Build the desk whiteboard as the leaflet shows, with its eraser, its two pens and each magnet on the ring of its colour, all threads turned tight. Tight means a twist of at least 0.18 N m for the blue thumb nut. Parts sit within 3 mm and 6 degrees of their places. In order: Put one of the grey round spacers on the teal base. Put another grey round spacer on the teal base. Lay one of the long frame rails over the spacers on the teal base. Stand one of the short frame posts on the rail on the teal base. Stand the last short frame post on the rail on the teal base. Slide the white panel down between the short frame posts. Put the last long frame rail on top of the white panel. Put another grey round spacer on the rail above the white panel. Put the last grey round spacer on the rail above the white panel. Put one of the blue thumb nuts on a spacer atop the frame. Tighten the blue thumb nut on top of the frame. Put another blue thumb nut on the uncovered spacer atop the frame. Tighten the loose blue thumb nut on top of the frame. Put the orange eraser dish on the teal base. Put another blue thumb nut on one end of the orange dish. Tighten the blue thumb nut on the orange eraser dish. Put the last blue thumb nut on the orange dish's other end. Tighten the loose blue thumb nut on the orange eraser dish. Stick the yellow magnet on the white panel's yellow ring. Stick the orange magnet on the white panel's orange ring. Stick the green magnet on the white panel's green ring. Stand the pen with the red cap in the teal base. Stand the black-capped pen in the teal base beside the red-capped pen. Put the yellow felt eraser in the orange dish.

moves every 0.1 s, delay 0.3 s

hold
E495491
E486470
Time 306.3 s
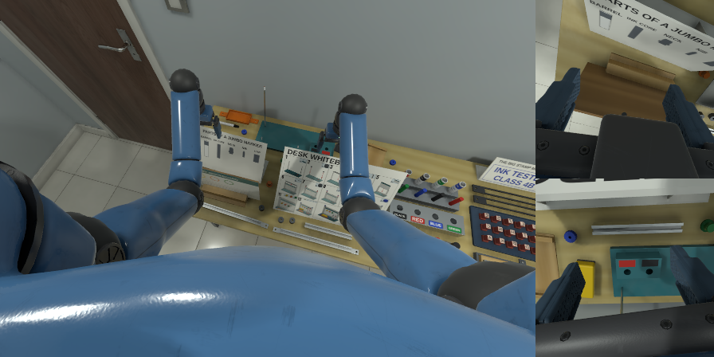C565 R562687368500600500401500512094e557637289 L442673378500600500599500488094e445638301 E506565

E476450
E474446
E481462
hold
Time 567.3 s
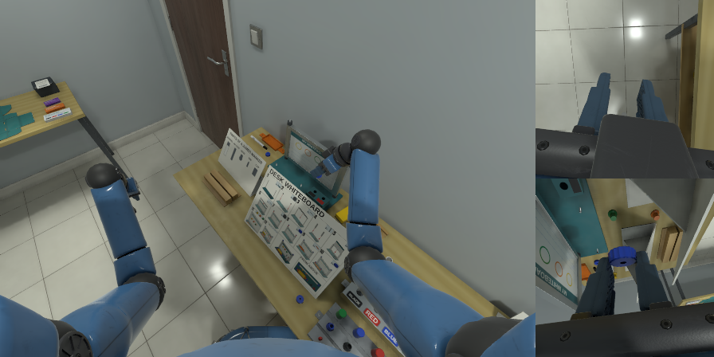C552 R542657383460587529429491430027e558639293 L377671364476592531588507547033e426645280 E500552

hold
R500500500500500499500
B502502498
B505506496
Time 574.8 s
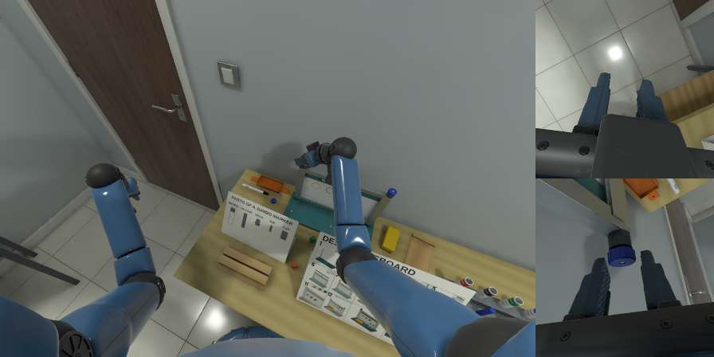C552 R532660402461574554419500442036e553640294 L376671364476592531588507547033e426645280 E500552

R501501499489500492500
R501502499487500491500
R501501499487500491500
R501501499486500490500
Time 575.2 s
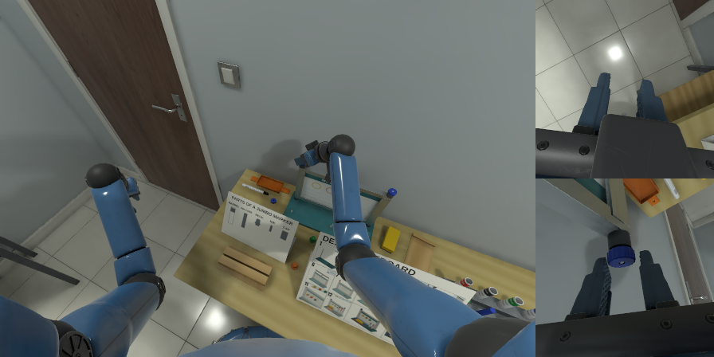C552 R532660402464578551418500442033e553638296 L376671364476592531588507547033e426645280 E500552

R502501498486500490500
R502501498487500490500
R501501497487500490500
R501501497487500491500
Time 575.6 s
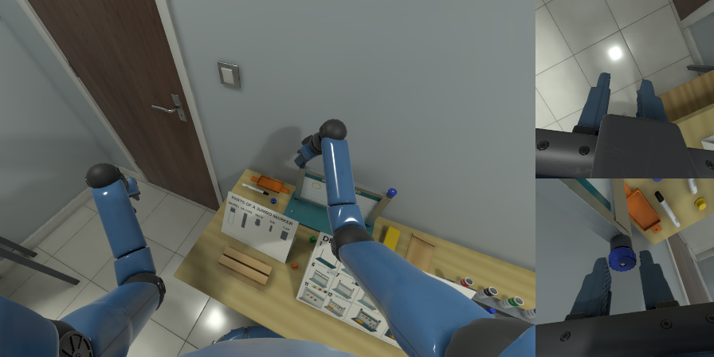C552 R532661401476591533418500442033e550631305 L377671364476592531588507547033e426645280 E500552

R501501498488500492500
R501500498490500493500
R502500498492500494500
R501501498494500495500
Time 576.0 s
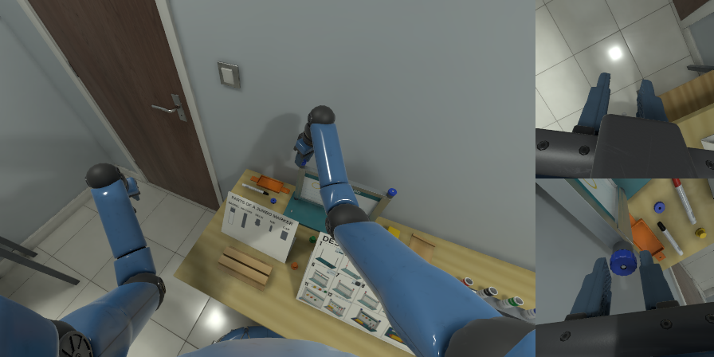C552 R533662400490599514418500442033e546621314 L376671364476592531588507547033e426645280 E500552

R500500499497500497500
hold
hold
R500500500500500500484
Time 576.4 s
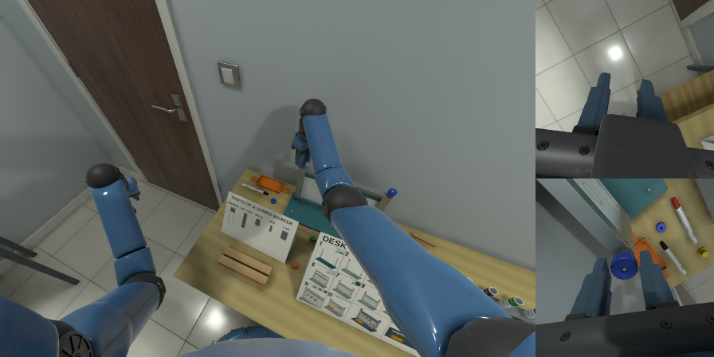C552 R533663400499600501418500442033e543612320 L376671364476592531588507547033e426645280 E500552

hold
hold
hold
hold
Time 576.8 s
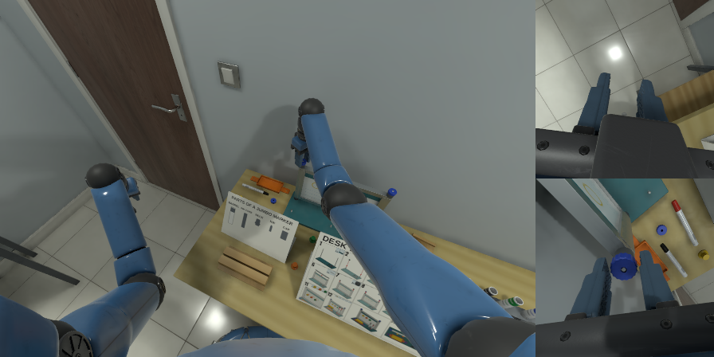C552 R533663400500600500418500442033e543611321 L376671364476592531588507547033e426645280 E500552

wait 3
R500501499
R500502499500504501500
R500502499500521501500
R500502499500540500500
R500502499500549500500
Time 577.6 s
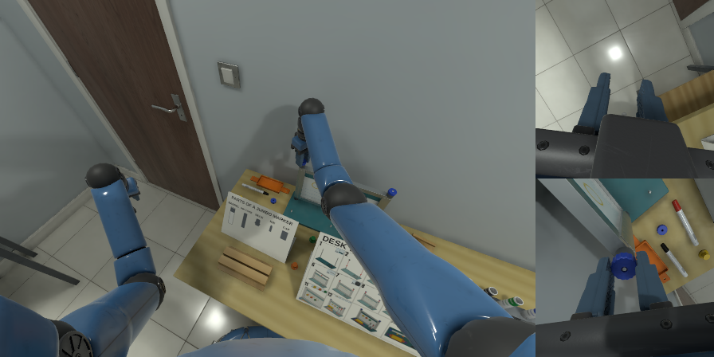C552 R533663400500600500418500442027e543611321 L376671364476592531588507547033e426645280 E500552

R499502499500550501500
R499502499500550500500
R499502499500551500500
R499502499500551501500
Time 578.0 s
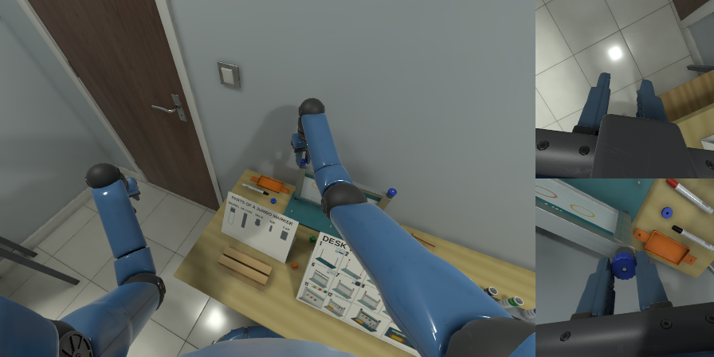C552 R533663400500600500401500489027e543611321 L376671364476592531588507547033e426645280 E500552

R499502499500551501500
R498502499500551500500
R498502500500550500500
R498502500500550501500
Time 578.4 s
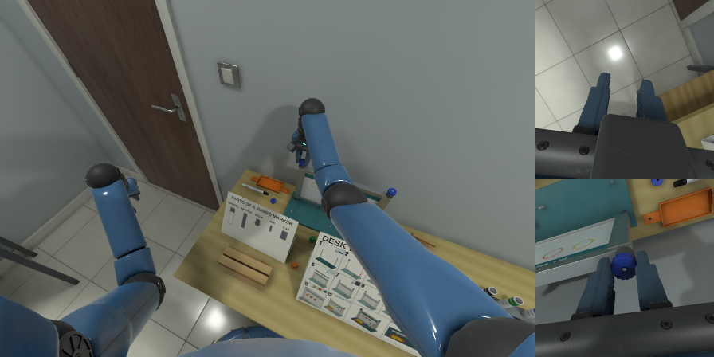C552 R533663400500600500420500560027e543611321 L376671364476592531588507547033e426645280 E500552

R498502500500551501500
R498502500500551500500
R498501500500551500500
R498501501500551500500
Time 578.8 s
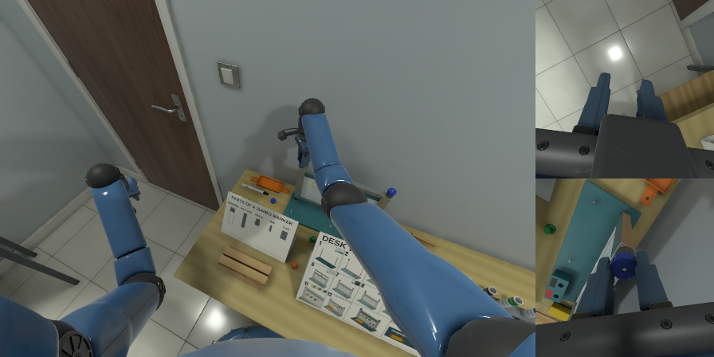C552 R533663400500600500484500599027e543611321 L376671364476592531588507547033e426645280 E500552

R498501501500547500510
R498501501500529500507
R498501502500510500500
hold
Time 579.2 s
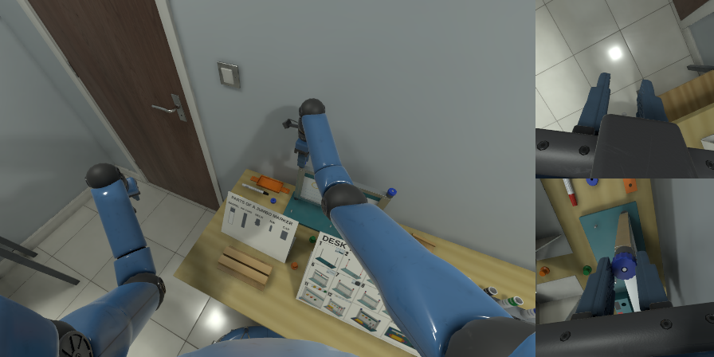C552 R534663400500600500557500582027e543612321 L376671364476592531588507547033e426645280 E500552

R499501501
hold
R500499499500497500500
R501499499500477501500
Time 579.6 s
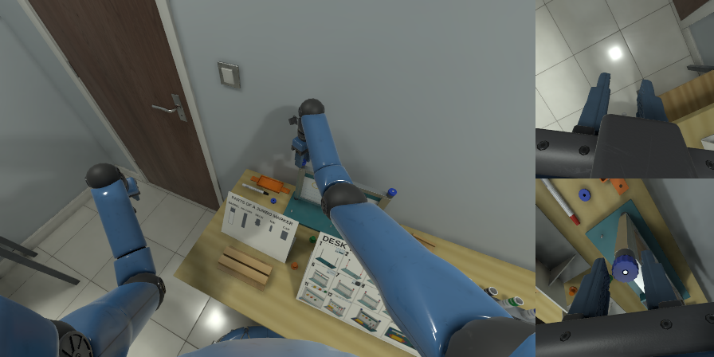C552 R533663400500600500576500565037e543611321 L376671364476592531588507547033e426645280 E500552

R501499499500456501500
R500500500501447500500
R499500500501445500500
R500500500500445500500
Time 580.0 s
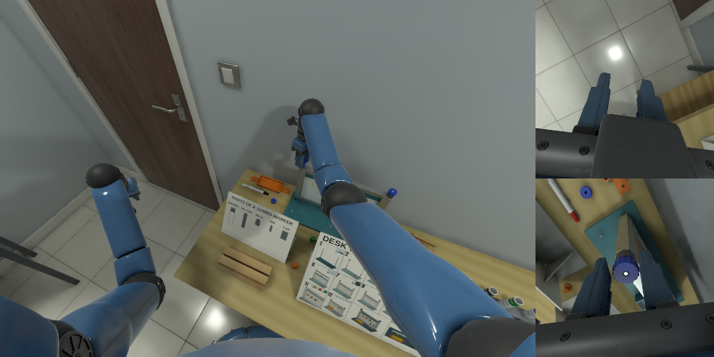C552 R533663400500600500571500570034e543611321 L376671364476592531588507547033e426645280 E500552

R500500500500445500500
R500499499500445500500
R500499499500445500500
R500500500500445500500
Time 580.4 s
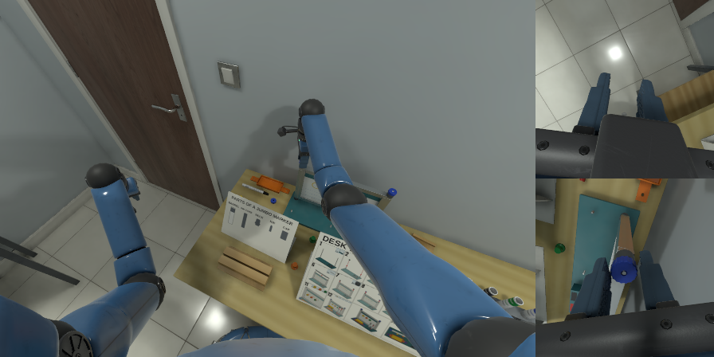C552 R533663400500600500489500599034e543612321 L377671364476592531588507547033e426645280 E500552

R500500500500445500500
R500500500500445500500
R500500500500445500500
R500499500500446500500
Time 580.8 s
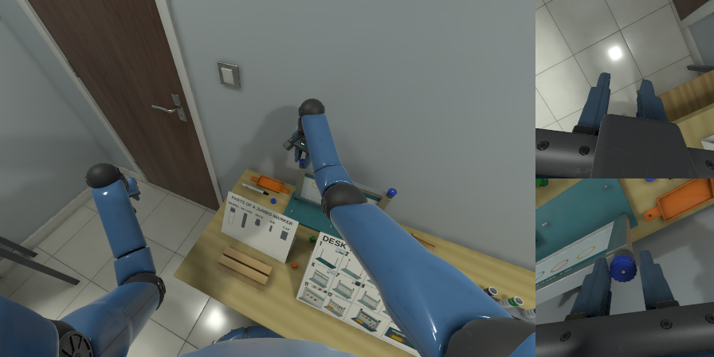C552 R533663400500600500425500567034e543611321 L376671364476592531588507547033e426645280 E500552

R500499499500446500500
R500499499500445500500
R500500500500444500500
R500500500500445500500
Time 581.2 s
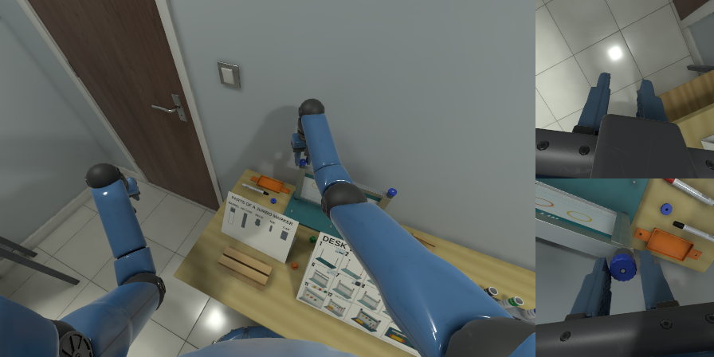C552 R533663400500600500402500479034e543611321 L376671364476592531588507547033e426645280 E500552

R501500500500445500500
R501499500500445501500
R500499500500449501484
R500500499501468500500
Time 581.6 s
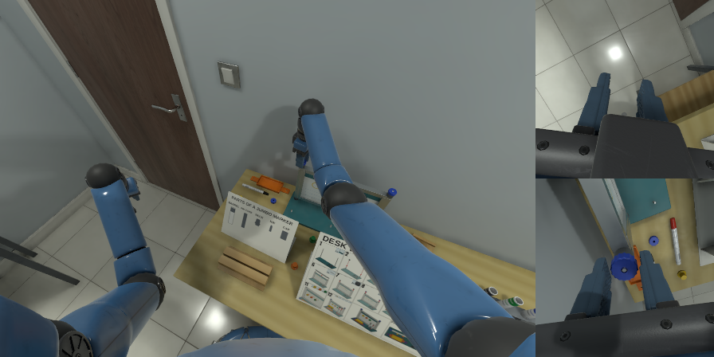C552 R533663400500600500450500413034e543611321 L376671364476592531588507547033e426645280 E500552

hold
hold
R500499500500500500500
hold
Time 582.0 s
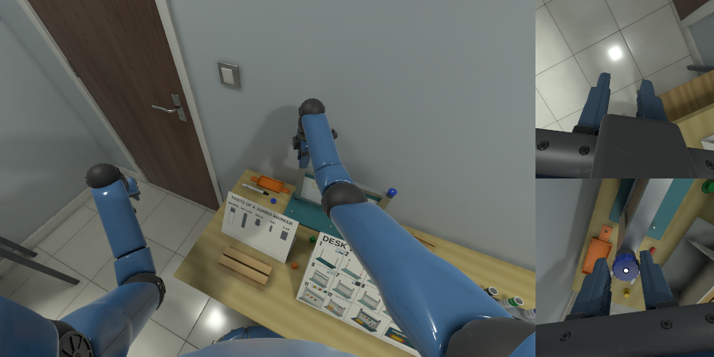C552 R533663400500600500517500401034e543611321 L376671364476592531588507547033e426645280 E500552

R500499501500504500500
R500499501500523500500
R500499501500544500500
R500499501500554500500
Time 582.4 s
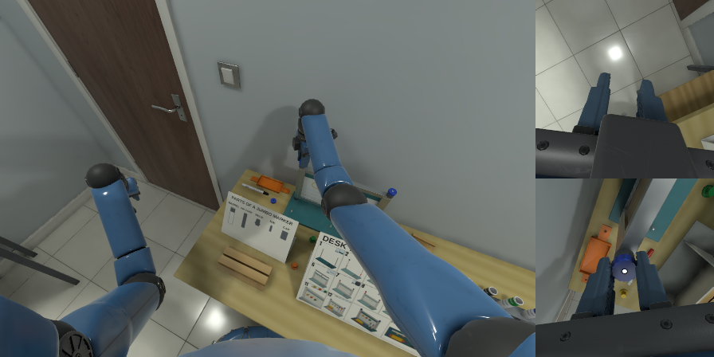C552 R533663400500600500518500402027e543612321 L376671364476592531588507547033e426645280 E500552

R500499500500556500500
R500499500500555500500
R499499500500555500500
R499499500500555500500
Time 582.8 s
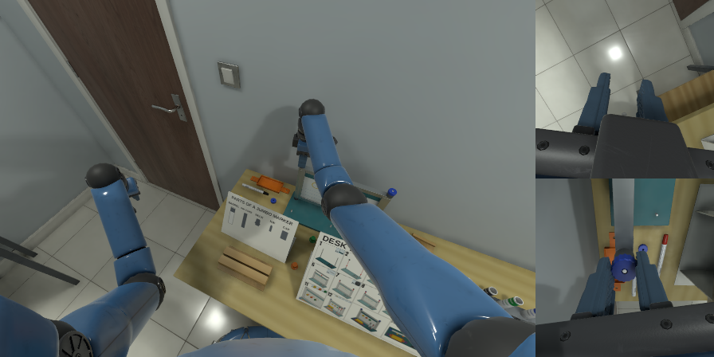C552 R533663400500600500464500407027e543612321 L376671364476592531588507547033e426645280 E500552

R499499500500555500500
R499499500500555500500
R499499500500555500500
R499499500500555500500
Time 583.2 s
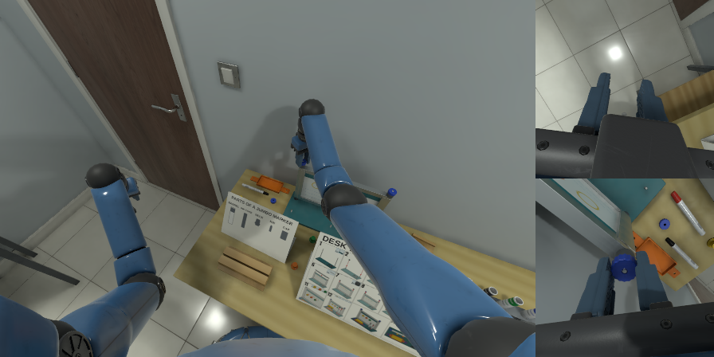C552 R533663400500600500406500465027e543612321 L376671364476592531588507547033e426645280 E500552

R499499500500555500500
R499499500500555500500
R499499500500555500500
R499499500500555500500
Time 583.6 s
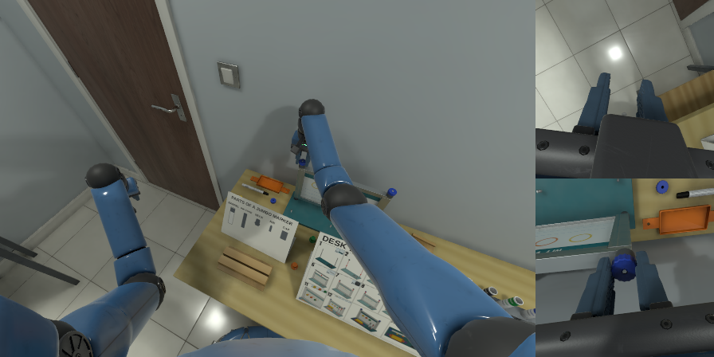C552 R533663400500600500411500546027e543612321 L376671364476592531588507547033e426645280 E500552

R498499500500555500500
R498499500500555500500
R498499500500555500500
R498499501500555501500
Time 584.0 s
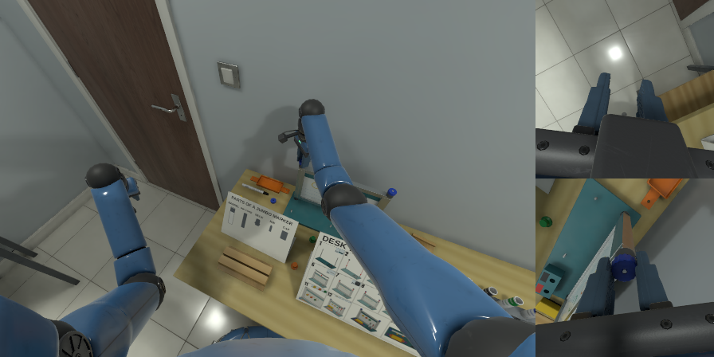C552 R533663400500600500475500597027e543612321 L376671364476592531588507547033e426645280 E500552

R498499501500551501500
R498499501500532500500
hold
hold
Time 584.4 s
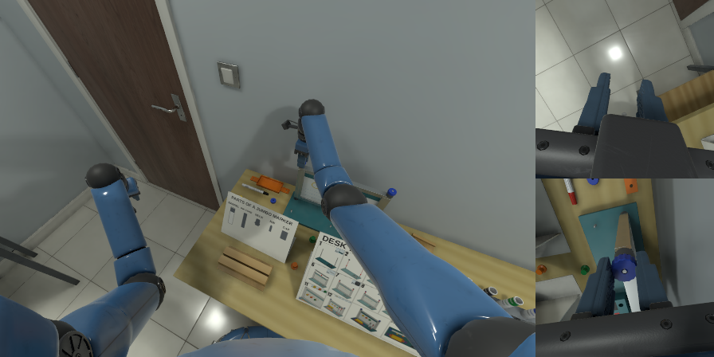C552 R533663400500600500555500584027e543612321 L376671364476592531588507547033e426645280 E500552

R498499501500500501500
hold
hold
R499500500500500500500
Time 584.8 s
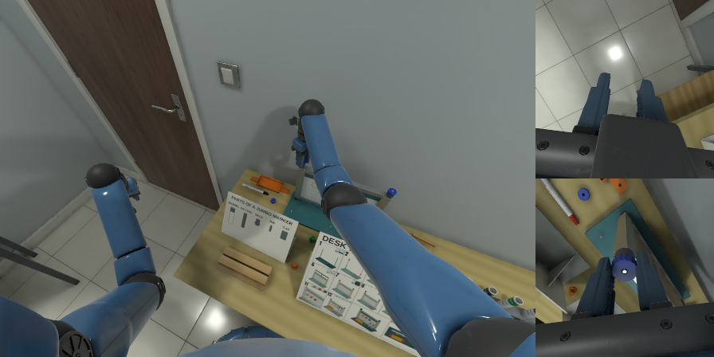C552 R533663400500600500576500565027e543612321 L376671364476592531588507547033e426645280 E500552

hold
hold
hold
R500500500500500500500
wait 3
R499500500500500500510
R499500500500500500507
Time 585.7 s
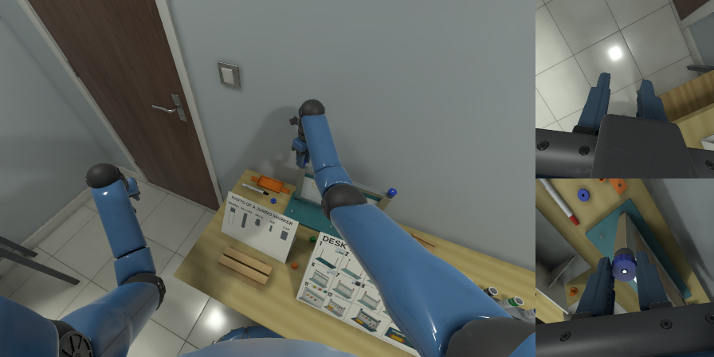C552 R534663399500600500577500564027e543612321 L376671364476592531588507547033e426645280 E500552

hold
hold
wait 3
R501499500500485501500
R500498500500463501500
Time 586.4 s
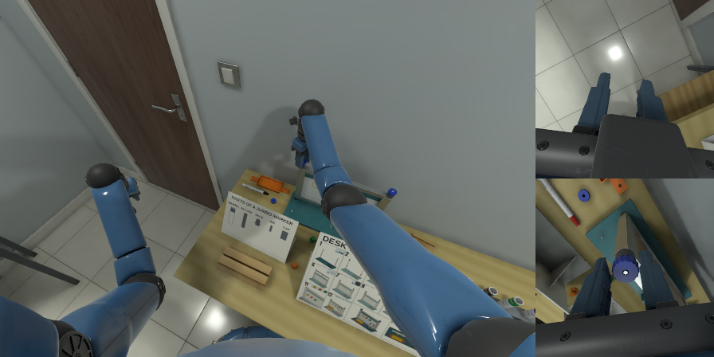C552 R533663399500600500577500564034e543612320 L377671364476592531588507547033e426645280 E500552

R500499500500450500500
R500499500500447500500
R500500500500446500500
R500500500500445500500
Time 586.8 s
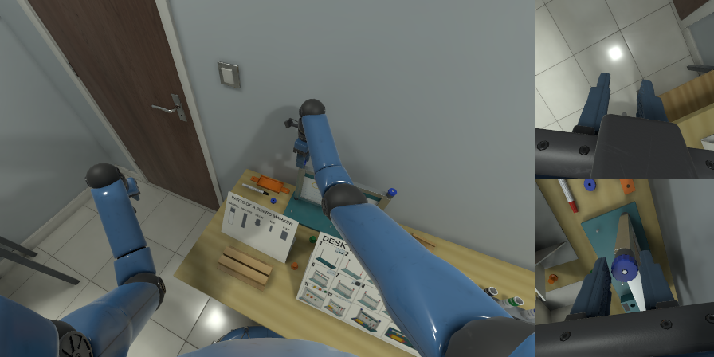C552 R533663400500600500549500587034e543612321 L376671364476592531588507547033e426645280 E500552

R500500499500445500500
R500499500500445500500
R500499500500445500500
R500499500500445501500
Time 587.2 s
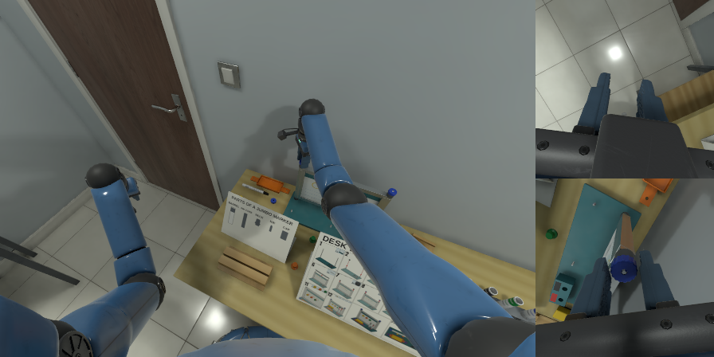C552 R533663400500600500469500595034e543611321 L377671364476592531588507547033e426645280 E500552

R500500499500445501500
R500500499500445500500
R500500500501445500500
R500500500500445500500
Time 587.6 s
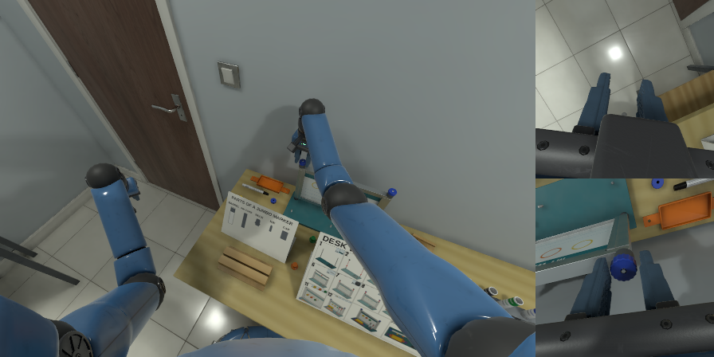C552 R533663400499600500409500541034e543611321 L376671364476592531588507547033e426645280 E500552

R500500499500445500500
R500499500500445500500
R500499500500445500500
R500499500501445500500
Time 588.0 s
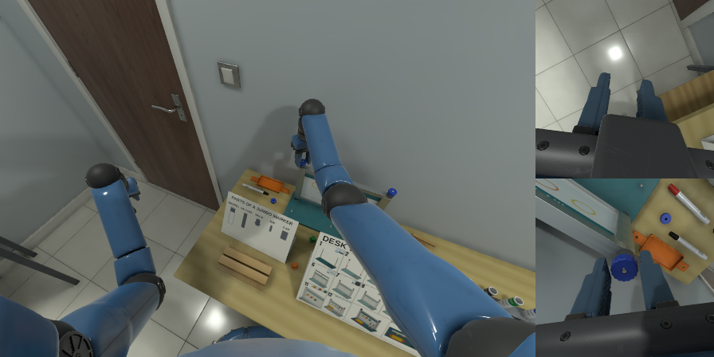C552 R533663400500600500405500469034e543611321 L376671364476592531588507547033e426645280 E500552

R500500499501445500500
R500500499500445500500
R500499500500458500484
R500499500500480500500
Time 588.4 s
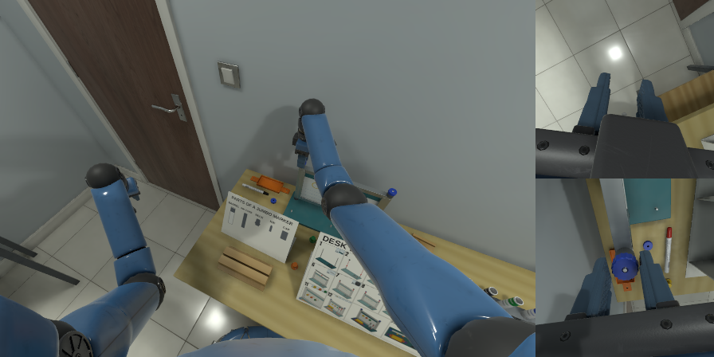C552 R533663400500600500469500405034e543612321 L376671364476592531588507547033e426645280 E500552

hold
hold
hold
hold
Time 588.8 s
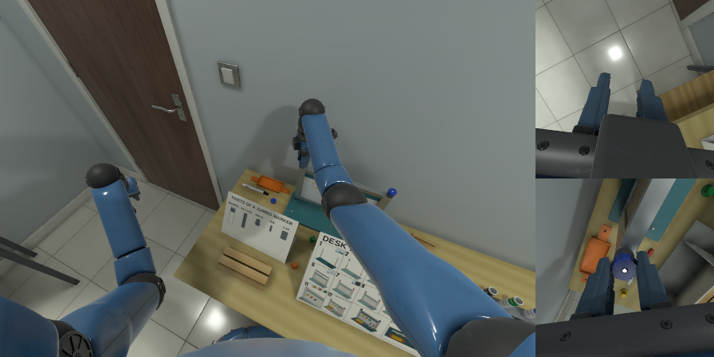C552 R533663400500600500518500402027e543612321 L376671364476592531588507547033e426645280 E500552

R500500500500513500500
R500500500500535500500
R500500500500550500500
R500500500500554500500
R500500500500554500500
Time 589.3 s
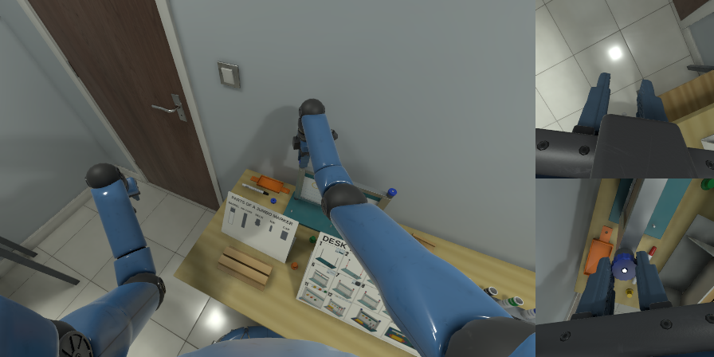C552 R533663400500600500503500400027e543612321 L376671364476592531588507547033e426645280 E500552

R500500500500555500500
R500500500500555500500
R500500499500555500500
R500500499499555500500
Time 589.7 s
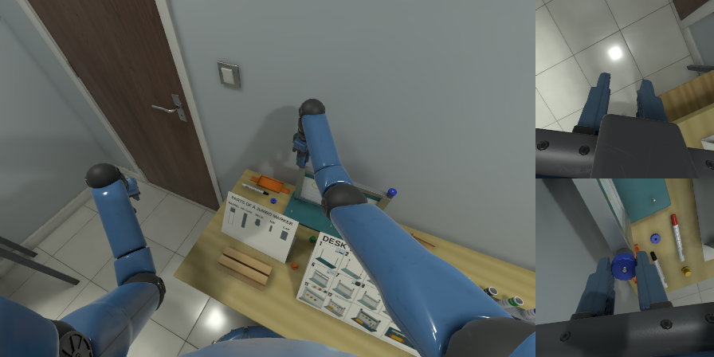C552 R533663400500600500429500430027e543612321 L376671364476592531588507547033e426645280 E500552

R500500499499555500500
R500500499500555500500
R499500499500555500500
R499500499500555500500
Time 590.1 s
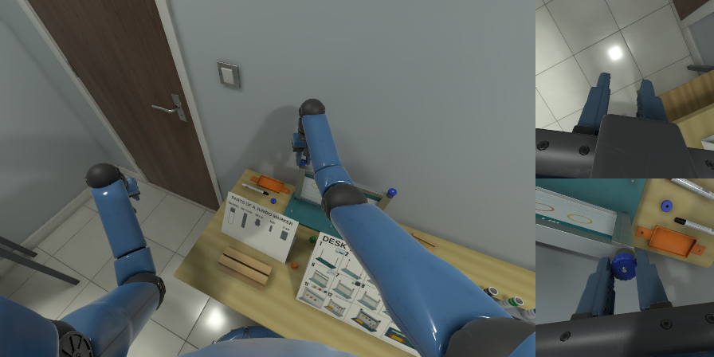C552 R533663400500600500400500506027e543612320 L376671364476592531588507547033e426645280 E500552

R499500499500555500500
R499500500499555500500
R499500500499555500500
R499500500500555500500
